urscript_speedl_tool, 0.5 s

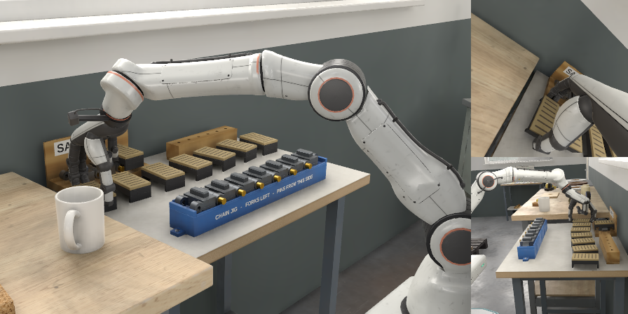R -311 496 1250, 1 100 0, -65 1 76, 108, tips 21 2 177, 33 131 178, 9 131 178, -15 57 94, -30 56 84. Base. Camera 538, 1 32 95, 100 -2 0

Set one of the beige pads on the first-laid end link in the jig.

speedl(in_tool([0.000, 0.000, 0.000, 0.00, 0.00, 0.00]), a=5)
rq_move(70)
set_thumb([0.000, 0.011, 0.000])
set_index([0.000, -0.011, 0.000])
set_middle([0.002, -0.006, 0.000])
set_ring([0.000, 0.000, 0.000])
set_little([0.000, 0.000, 0.000])
set_base([0.000, 0.000, 0.000])
